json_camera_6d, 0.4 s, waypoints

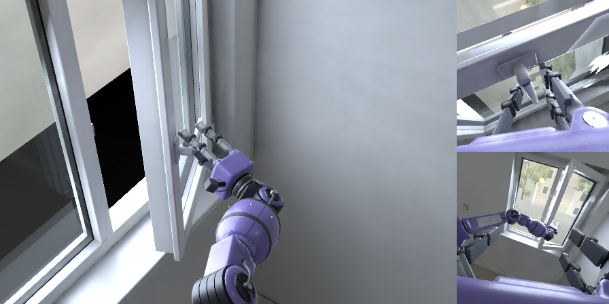R 412 212 1029, -91 -22 35, 40 -67 63, 128. L -86 -30 1530, -68 -62 38, 24 -68 -69, 38. Camera 2445, -1 -73 -68
{"right": {"position": [0.412, 0.212, 1.029], "rotation": [-0.095, -0.711, -0.697, 0.403, -0.667, 0.626], "gripper": 0.128}, "left": {"position": [-0.086, -0.030, 1.530], "rotation": [-0.688, 0.380, -0.618, 0.242, -0.683, -0.689], "gripper": 0.038}}

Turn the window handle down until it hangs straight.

{"right": {"position": [0.412, 0.212, 1.029], "rotation": [-0.094, -0.711, -0.697, 0.403, -0.668, 0.626], "gripper": 0.128}, "left": {"position": [-0.082, -0.042, 1.553], "rotation": [-0.592, 0.233, -0.772, 0.597, -0.516, -0.614], "gripper": 0.028}}
